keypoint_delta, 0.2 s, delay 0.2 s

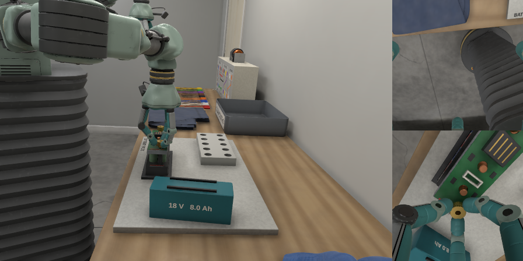R -75 264 726, 0 100 0, 99 0 17, 15, tips 0 -15 146, 14 8 146, -13 8 146. L -212 48 1218, 0 100 0, 47 0 -88, 142, tips 0 82 147, 71 -41 147, -71 -41 147. Base. Camera 379, 2 30 95, 100 -6 0

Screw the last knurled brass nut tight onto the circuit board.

R499501500519499518482499482t500507497i492495496m506496497 L500500500500500500500500500 B500500500
